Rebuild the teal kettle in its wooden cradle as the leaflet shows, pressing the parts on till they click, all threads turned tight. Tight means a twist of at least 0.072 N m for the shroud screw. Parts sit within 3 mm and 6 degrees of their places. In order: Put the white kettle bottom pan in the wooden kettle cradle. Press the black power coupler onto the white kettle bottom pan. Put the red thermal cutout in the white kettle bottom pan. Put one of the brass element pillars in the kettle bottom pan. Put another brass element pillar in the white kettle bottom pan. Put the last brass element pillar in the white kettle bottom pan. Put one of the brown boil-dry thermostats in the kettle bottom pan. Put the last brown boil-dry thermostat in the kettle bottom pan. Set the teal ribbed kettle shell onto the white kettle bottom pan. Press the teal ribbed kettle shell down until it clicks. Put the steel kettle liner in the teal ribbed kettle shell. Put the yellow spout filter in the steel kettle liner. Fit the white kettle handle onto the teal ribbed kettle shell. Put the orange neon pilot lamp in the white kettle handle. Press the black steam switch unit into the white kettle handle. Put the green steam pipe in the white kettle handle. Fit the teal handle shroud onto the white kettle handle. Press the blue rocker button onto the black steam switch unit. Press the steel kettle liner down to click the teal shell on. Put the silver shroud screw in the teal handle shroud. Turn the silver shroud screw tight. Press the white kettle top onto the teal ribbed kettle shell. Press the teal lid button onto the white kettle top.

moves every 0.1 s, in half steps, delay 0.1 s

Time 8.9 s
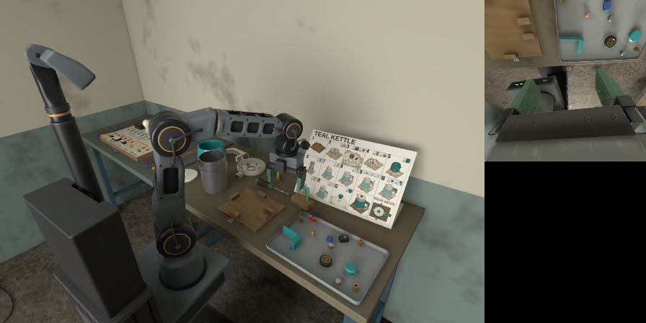C528 R530623438500600499581499442094e451560408

hold
R497498514500502500500
R492496532500506500460
R485504563500514500460
R478518591500520500460
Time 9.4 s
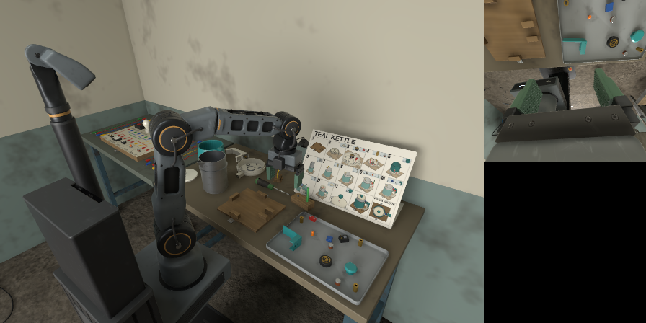C528 R528622442500600499579499439085e451560409

R473532609500522500460
R473538612501524501460
R473542612501524501461
R473542612500524500500
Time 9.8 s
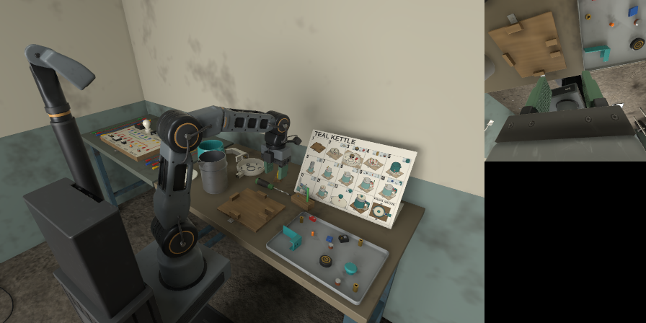C528 R523629465500600499568499426049e456562415

R471544611501524499500
R471546611503522500500
R474548611501522501500
R474548611501524501500
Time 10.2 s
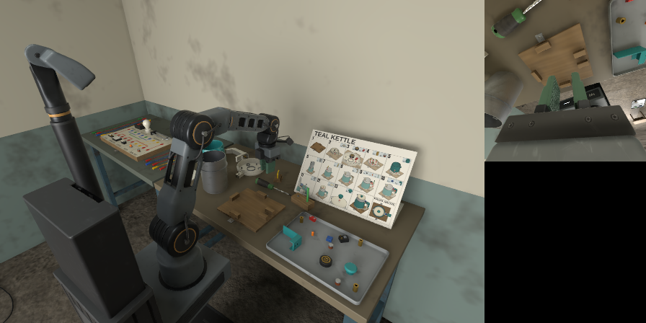C528 R518638488500600499555499416024e462566426

R473550609501524499500
R473550609501522499500
R473552609501522501500
R474554608501524501500
